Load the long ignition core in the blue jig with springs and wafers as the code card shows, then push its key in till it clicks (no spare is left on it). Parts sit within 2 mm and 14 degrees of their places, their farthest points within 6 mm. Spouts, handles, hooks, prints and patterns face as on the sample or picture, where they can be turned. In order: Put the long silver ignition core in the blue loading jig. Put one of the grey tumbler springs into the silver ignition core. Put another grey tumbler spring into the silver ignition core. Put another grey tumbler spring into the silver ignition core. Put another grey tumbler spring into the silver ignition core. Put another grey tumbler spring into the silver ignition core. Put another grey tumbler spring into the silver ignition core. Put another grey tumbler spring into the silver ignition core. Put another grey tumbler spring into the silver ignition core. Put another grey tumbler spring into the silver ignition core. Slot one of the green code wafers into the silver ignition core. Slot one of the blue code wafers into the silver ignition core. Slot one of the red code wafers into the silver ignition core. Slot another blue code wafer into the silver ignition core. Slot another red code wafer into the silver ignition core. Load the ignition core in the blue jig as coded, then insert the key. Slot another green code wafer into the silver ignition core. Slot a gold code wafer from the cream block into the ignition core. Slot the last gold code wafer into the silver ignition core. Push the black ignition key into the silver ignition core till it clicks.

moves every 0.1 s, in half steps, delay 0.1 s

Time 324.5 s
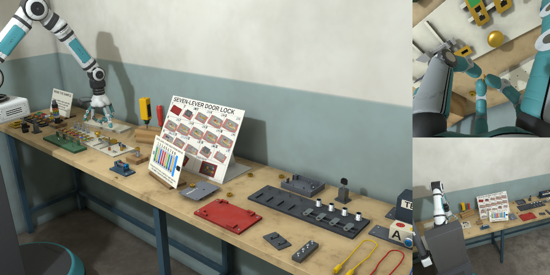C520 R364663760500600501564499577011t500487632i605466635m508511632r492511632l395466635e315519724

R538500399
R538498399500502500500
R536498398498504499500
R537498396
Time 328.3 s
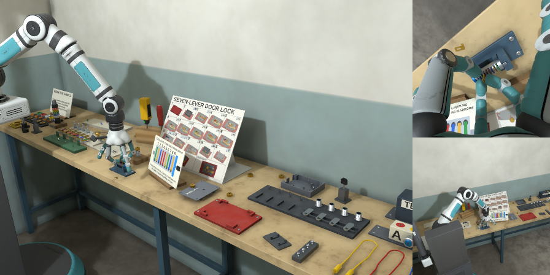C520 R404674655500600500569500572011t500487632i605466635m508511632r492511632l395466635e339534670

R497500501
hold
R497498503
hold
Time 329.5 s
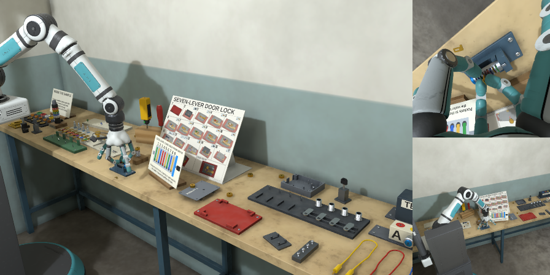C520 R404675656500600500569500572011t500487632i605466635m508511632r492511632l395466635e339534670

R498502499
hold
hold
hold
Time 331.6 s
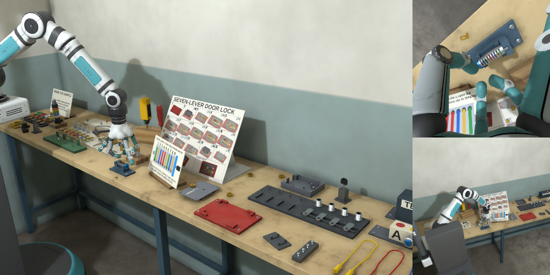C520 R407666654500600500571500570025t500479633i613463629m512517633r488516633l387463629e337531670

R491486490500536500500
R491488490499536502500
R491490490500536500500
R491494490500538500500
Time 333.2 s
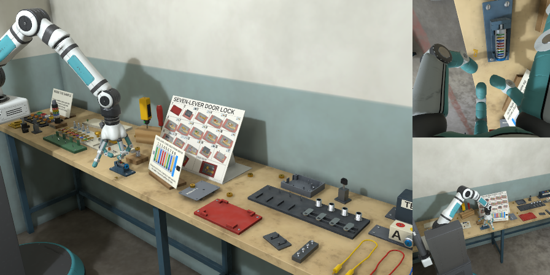C520 R402665647500600500595500470028t500478633i613463629m513518633r487518633l387463629e335529666

R496510499498536499500
R496510499498536499500
R496510499501536498500
R495510496501536498500
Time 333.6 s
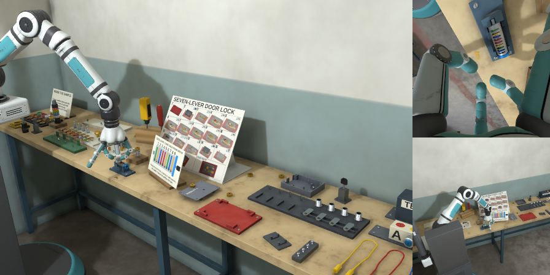C520 R402668646500600500583500445028t500478633i613463629m513518633r487518633l387463629e336530666

R495510496500536500500
R496512499500536500500
R496514499500536500500
R496516499500536500500
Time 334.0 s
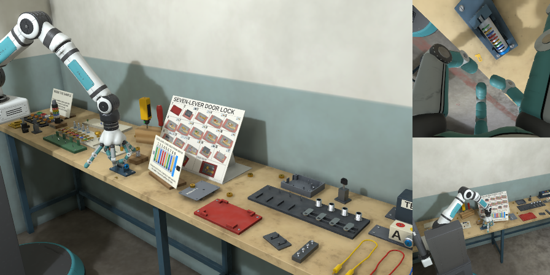C520 R401671646500600500565500424028t500478633i613463629m513518633r487518633l387463629e336532665

R497522497500532500500
R495530496500524500500
R495538496500514500500
R495540496
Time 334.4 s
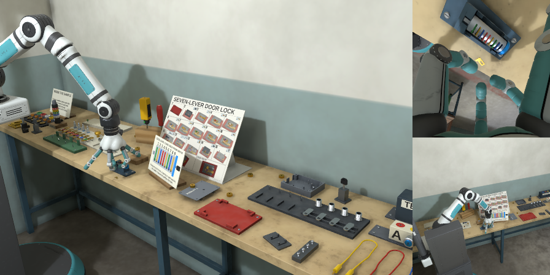C520 R401676645500600500546500411028t500478633i613463629m513518633r487518633l387463629e338535664

R495534496
R496524499
R498512499
R497502501
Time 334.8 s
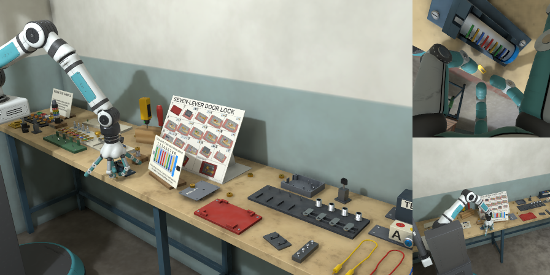C520 R400684644500600500544500410028t500478633i613463629m513518633r487518633l387463629e341540663

hold
hold
R500506500
R500512500500502500500
R500512500
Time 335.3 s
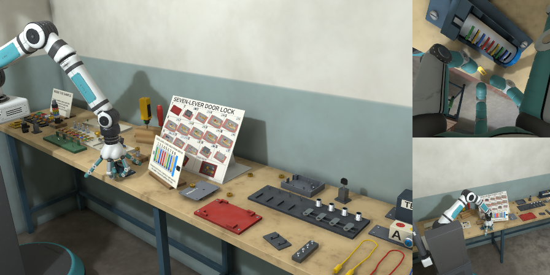C520 R400684644500600500544500410028t500478633i613463629m513518633r487518633l387463629e342541662

R500506500
R497504501
hold
hold
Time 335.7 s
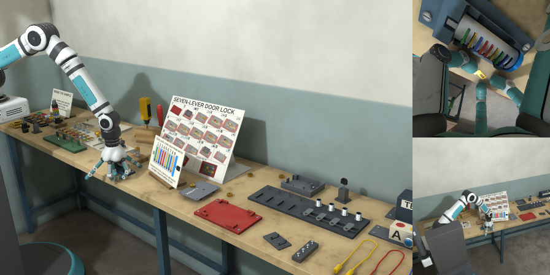C520 R401687644500600500543500410028t500478633i613463629m513518633r487518633l387463629e342542662

hold
Rt500502500m499499500r501499500
Rt500505500m497496500r503496500
Rt500509500m495493500r505493500
Rt500505500m497496500
Rt500505500m497496500
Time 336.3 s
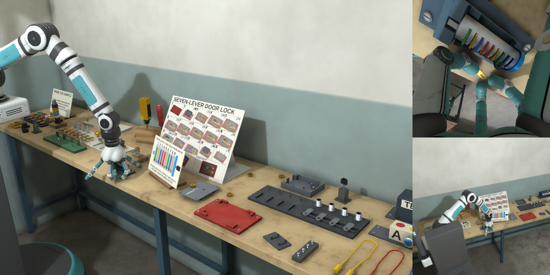C520 R400687644500600500543500410019t500483633i613463629m510514633r489515633l387463629e342542662

Rt500501500m500499500r500500499
Rt500502499i498501502m499498499r501499499l502501502
Rt500502498i496501504l504501504
Ri495502504m498498498r502498499l505502504
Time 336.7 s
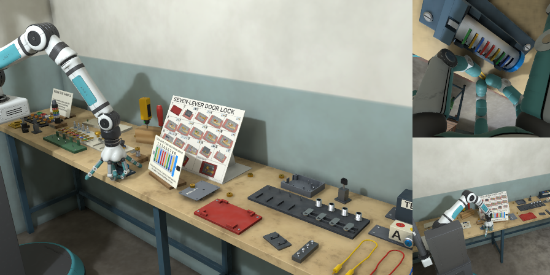C520 R400687644500600500543500410014t500486633i613463629m509512633r491512632l388463629e342542662

Ri496501504l504501504
Rl504501503
Ri499500501l505502503
Rl503501503
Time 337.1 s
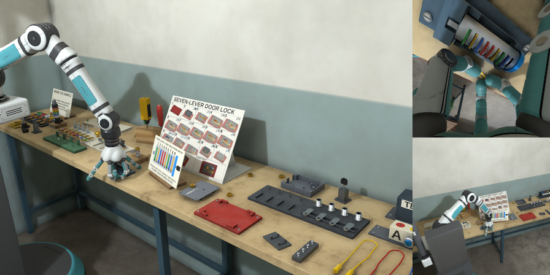C520 R400687644500600500543500410013t500486632i608465633m508512632r492512632l393465634e342542662

Rt500502499r501499499l503501502
Rl503501502
Rl499500499
hold
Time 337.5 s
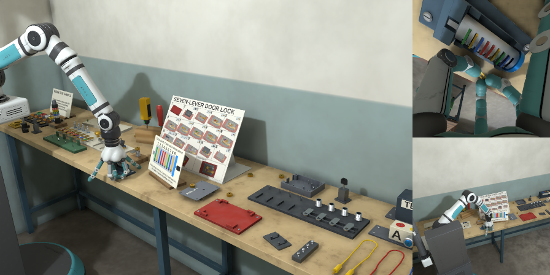C520 R400687644500600500543500410012t500486632i608465633m509512632r491512632l399467639e342542662

hold
R498496499
R498494499
R498490499
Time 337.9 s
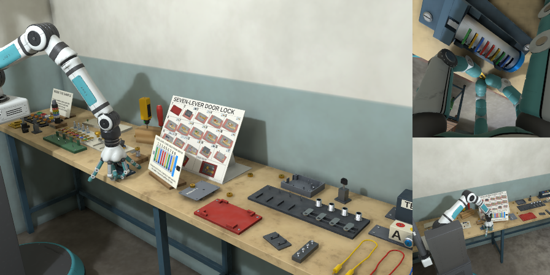C520 R400687644500600500543500410012t500487632i608465634m509512632r491511632l397467638e342542662

R499486502r502499499
R499482502
R500484500
R498490499
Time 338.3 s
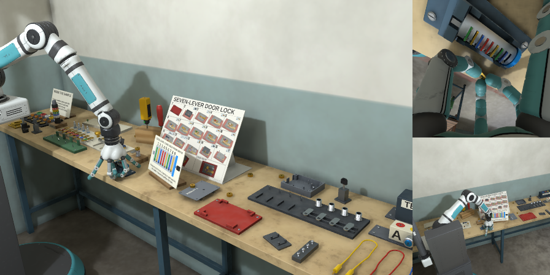C520 R400684644500600500543500410012t500487632i607465634m509511632r491511633l397467638e342541662

R497496501500502500500
R497498501
hold
R498496499r503499499
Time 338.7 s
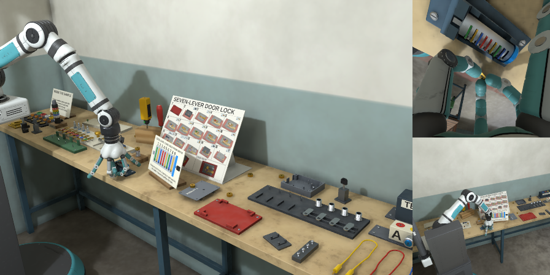C520 R400683644500600500542500409012t500487632i607465634m509511632r491511633l397467638e341540663

R498484499
R497468501
R497448503
R496434509
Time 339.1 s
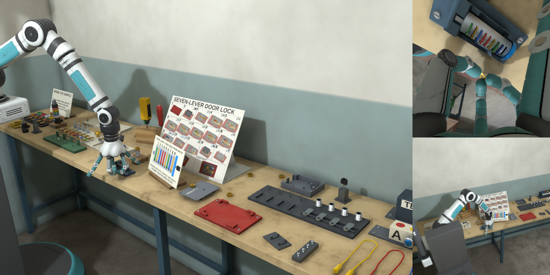C520 R400681644500600500542500409012t500487632i607465634m509511632r491512633l397467638e340538663

R491424522500498500500m497499499
R483422538500496500500
R474438565498494499500
R466462590498494499500
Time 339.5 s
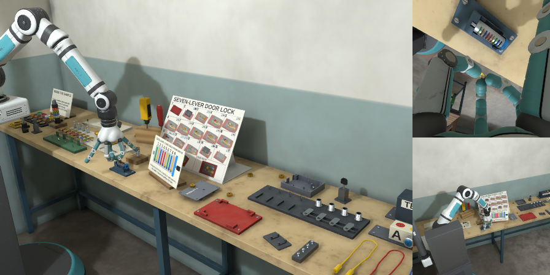C520 R398665649500600500544500410012t500487632i607465634m509511633r491512633l397467638e333526667

R462482601500494500500
R460490600500494500500
R460494600500494500500
R459496602501494498500
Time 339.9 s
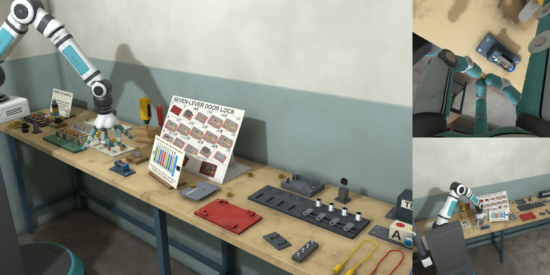C520 R391660669501600499548499412012t500487632i607465634m509511633r491512633l397467638e327518678

R459498602501494498500
R460498600500492500500
R460500600500492500500
R460500600500492500500
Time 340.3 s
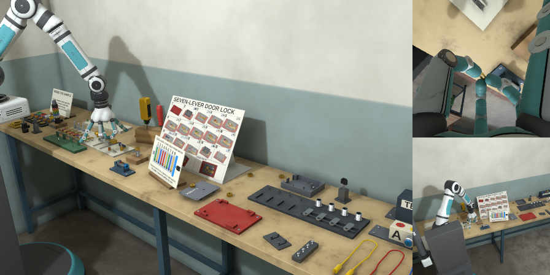C520 R383659691502600498552497415012t500487632i607465634m509511633r491512633l397467638e322514689

R457498601501492498500
R460498600501492498500
R460498600500492500500
R460498600500492500500
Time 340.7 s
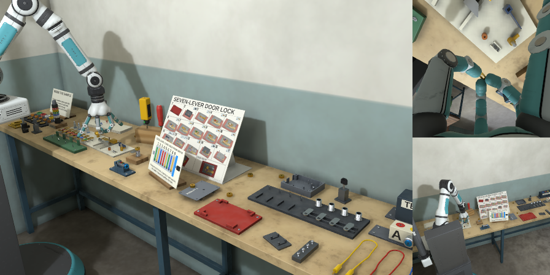C520 R374659713503600497557496418012t500487632i607465634m509511633r491512633l397467638e318512700

R460498600500492500500
R460498600500492500500
R460498600503492499500
R461498598503492499500
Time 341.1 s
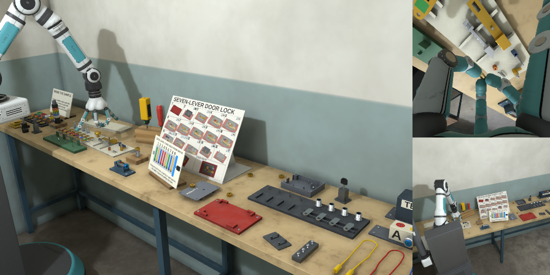C520 R366659735503600496562495422012t500487632i607465634m509511633r491512633l397467638e314512711

R461498598500492500500
R461500598500492500500
R461500598500490500500
R462498601500490500500t500501500r503499498
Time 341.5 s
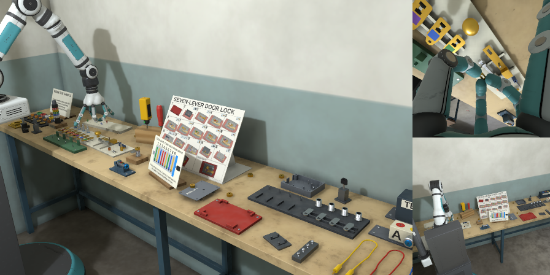C520 R357659757504600496566494425012t500487632i607465634m509511633r491512633l397467638e309514721

R460498600500492500500
R461498598501492498500
R461498598501492498500
R463498599500492500500
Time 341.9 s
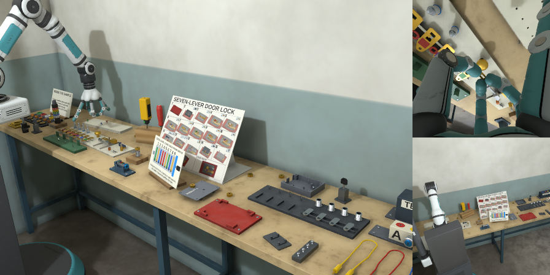C520 R349659780506600496571493430012t500487633i607465634m509511633r491511633l397467638e305518732

R463500599500494500500
R461498598500494500500
R461498598500492500500
R463500599500492500500
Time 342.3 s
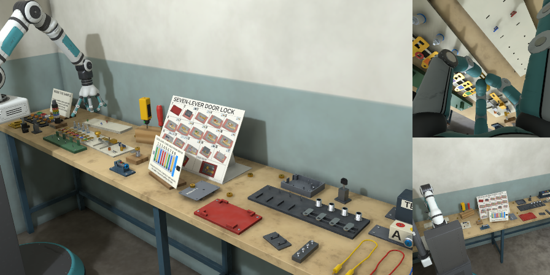C520 R340660802506600495575492434012t500487633i607465634m509511633r491511633l397467638e300524743

R463506597500494500500
R462512595502494501500
R465522587502496501500
R471530579500496500500
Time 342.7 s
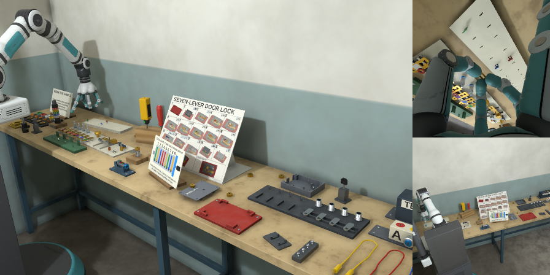C520 R332661824507600494578491438012t500487633i607465634m509511633r491511633l397467638e296534754

R477538562501496498500
R481544546
R489544528502498501500
R493540517
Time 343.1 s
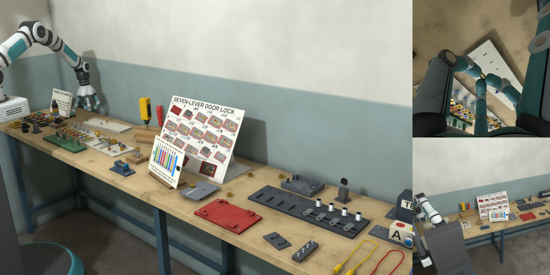C520 R326670838507600494579491440012t500487633i607465634m509511633r491511633l397467638e294548763

R497532507
R499522504
R499510502
hold
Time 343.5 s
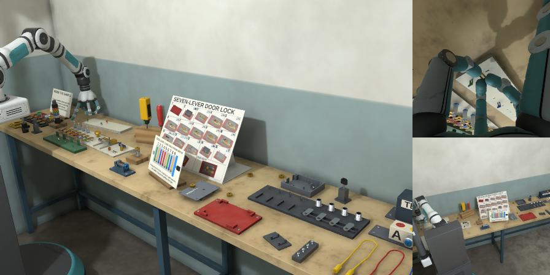C520 R325677841507600494580491440012t500487633i607465634m509511633r491511633l397467638e294555765

hold
hold
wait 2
R502498494
hold
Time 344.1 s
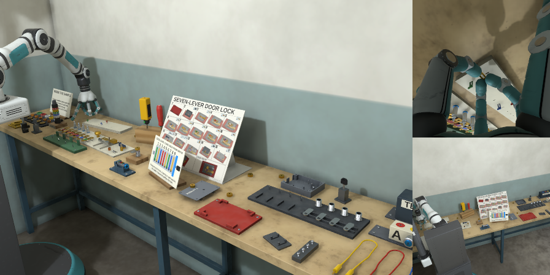C520 R325678841507600495580491440012t500487633i607465634m509511633r491511633l397467638e294556766

hold
R501496496
hold
R501498496
R501510498499500497500
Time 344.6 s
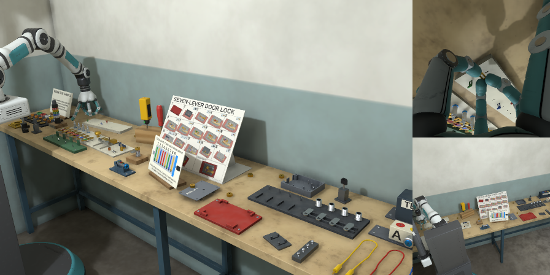C520 R325677841507600495580491440012t500487633i607465634m509511633r491511633l397467638e294555765

R501522498498500495500
R500524496
R501518498499500497500
R501510496
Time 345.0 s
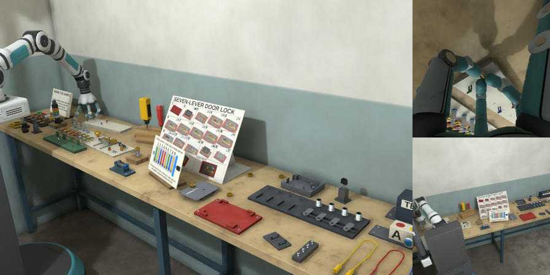C520 R326681841509599493579489440012t500487633i607465634m509511633r491511633l397467638e294558766

hold
hold
R501498496
R503498497t500500499m499500500r501500500l499500499
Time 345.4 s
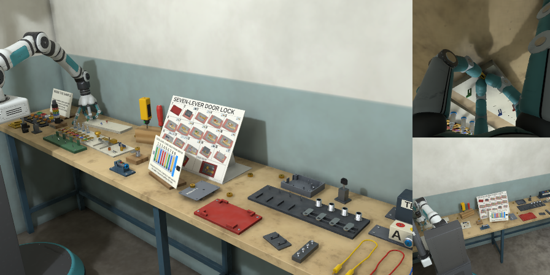C520 R326683841510599493579488440012t500487633i607465634m509511633r491511633l397467638e294560767

R504498495t500499500m500501500r500501500l499500500
R504498495
R504496495m501501500r499501500
R502496494t500498500m501501500r499501500l499500500
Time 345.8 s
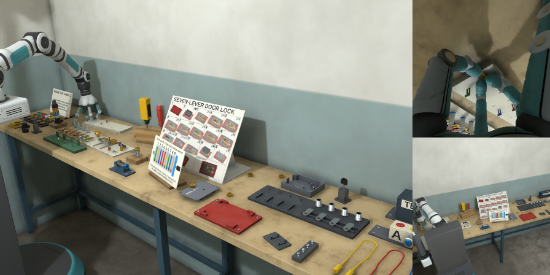C520 R326683840510599493579488440013t500486633i607465634m509512633r491512633l398467638e294560767

Rt500497500m502502500r498502500l499499499
Rt500497500i503499497m501502500r499502500l495498496
Ri504499496
R501498498l493498494
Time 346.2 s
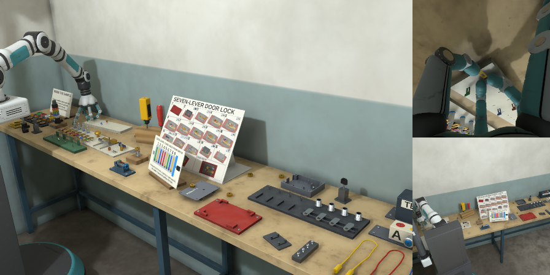C520 R327683840510599493579488440019t500483633i607465634m511514633r490514633l396466637e294559767

Ri506498495m499500500r501500500l493498493
R501498496502500505500t500502499i504499496m499499499r501498499l496498496
R503498497505500509500t500501500i505498495m499499500r501498500l495498495
R503498497506500507500t500501499i503499497m499499499r501499499l496499497
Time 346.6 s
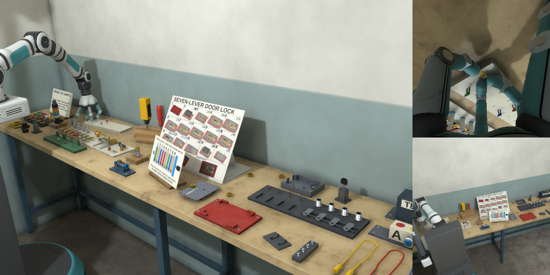C520 R327683840507600494580490440017t500484632i609465633m510514633r490514633l392465633e295559766

R499500497t500501500i502499498m500499500r500499500l497499498
R496500499l496499496
R496500500i503499498l498499498
R496498500i504499496l498499498
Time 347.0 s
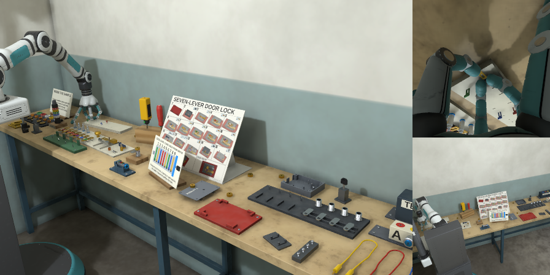C520 R327683840506600496580493440016t500484632i608465633m510513633r490512632l389464631e296559766

Rt500499500
R498496499i503499497r500501500
hold
hold
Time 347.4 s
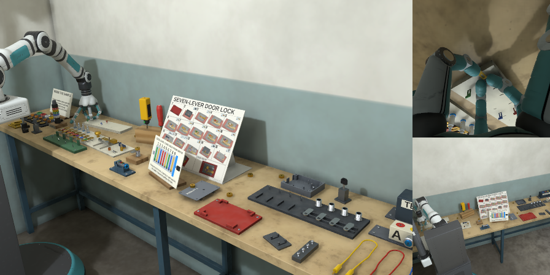C520 R326683841506600496580493440016t500484632i612463630m510513633r490513633l387463629e296559766

hold
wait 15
R501500496
hold
hold
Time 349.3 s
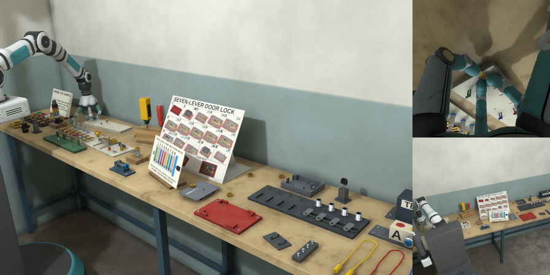C520 R326683841506600496580493440016t500484632i613463629m510513632r490513633l387463629e295559766

R502498494
R505498493m500501501
R505496493
R504494495
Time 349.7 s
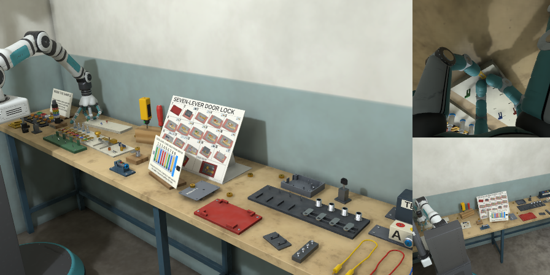C520 R326684840506600496580493440016t500484632i613463629m510512632r490513633l387463629e296559766

R501492496
R501492496
R501492496
hold
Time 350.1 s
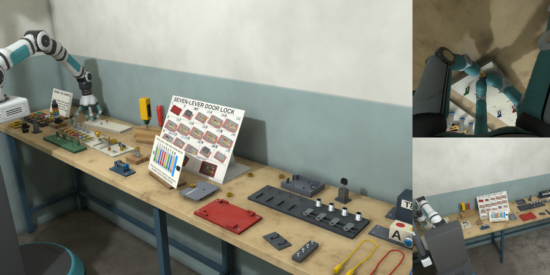C520 R327683840506600496580493440016t500484632i613463629m510513633r490513633l387463629e296558766

R501496498
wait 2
R498500499
R496502500
R496504499
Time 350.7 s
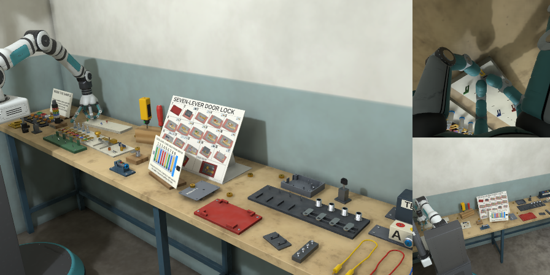C520 R327682840506600496580493440016t500484632i613463629m510513633r490513633l387463629e296558766

R499504497
R498502499
R497500501
R496498500
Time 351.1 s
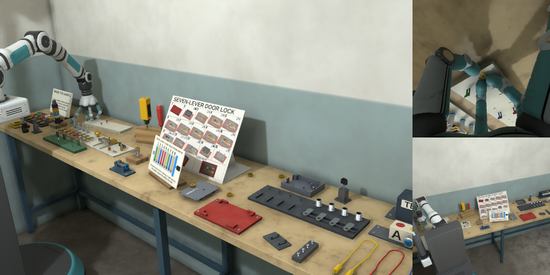C520 R326683840506600496580493440016t500484632i613463629m510513633r490513633l387463629e296559766

Rt500498500m501502500r499501500
Rt500495500m503505500r497504500
R501496498t500492500m505507500r495507500
Rt500490500m506508500r494509500
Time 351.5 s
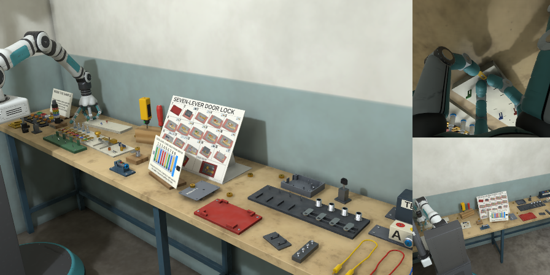C520 R326683841506600496580493440020t500482632i613463629m510515633r489514632l387463629e295559766

hold
hold
hold
hold
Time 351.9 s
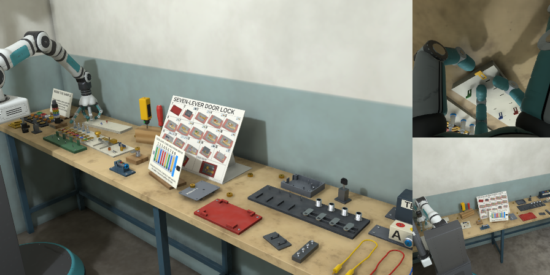C520 R326683841506600496580493440040t500472632i613463629m516522633r484523632l387463629e295559766

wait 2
R501496496
R501496496497500497500
R504498495495500491500
R504500495495500491500
R504500495495500491500
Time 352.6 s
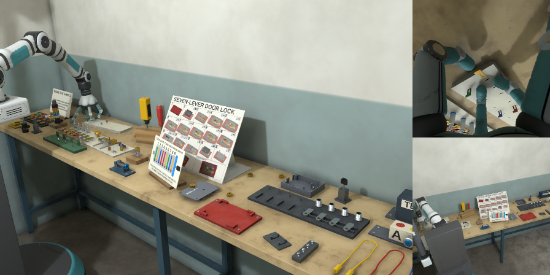C520 R326683840508599494580490440041t500471632i613463629m516523633r483523633l387463629e295560767

R504500495493500491500
R502500494493500491500
R502500494495500491500
R502500494495500491500
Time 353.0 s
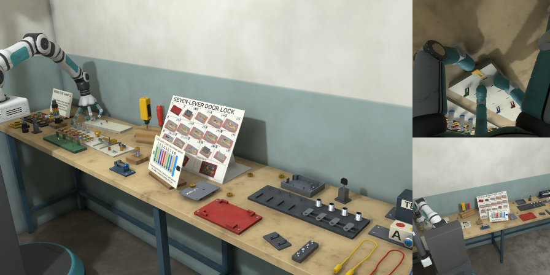C520 R327684840515598489579482441041t500471632i613463629m516523633r483523633l387463629e293562768

R504500495493500491500
R504500495495500491500
R503500497498500495500
hold
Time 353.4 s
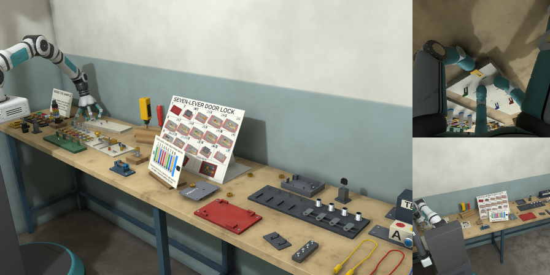C520 R328684839521597485577474442041t500471632i613463629m516523633r483523633l387463629e292564769

hold
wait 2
R502498494
R503500493
R503500493
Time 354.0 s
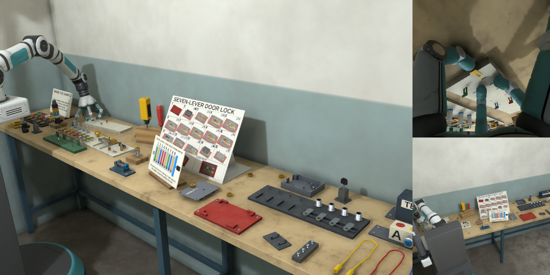C520 R328684839522596484577473442041t500471632i613463629m516523633r483523633l387463629e291564769

R504498495
R504496495
R504494495
R501492496
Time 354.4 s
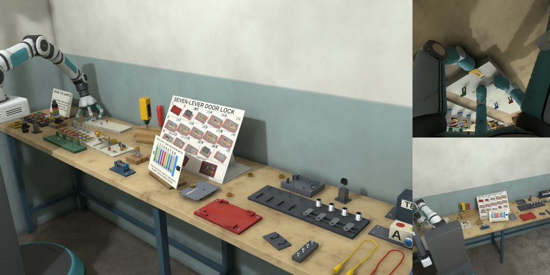C520 R329684838522596484577473442040t500471632i613463629m516522633r483523633l387463629e292564769

R501492496
R501490498
R501490498
R501490496
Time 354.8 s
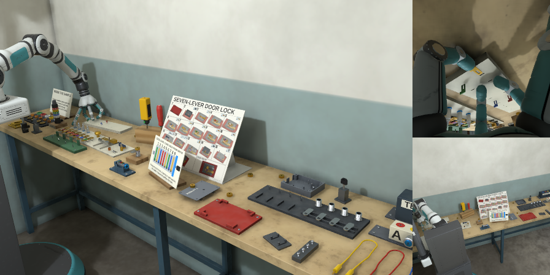C520 R329683838522596484577473442040t500471632i613463629m516522633r483523633l387463629e292562768

R501492496
hold
hold
hold
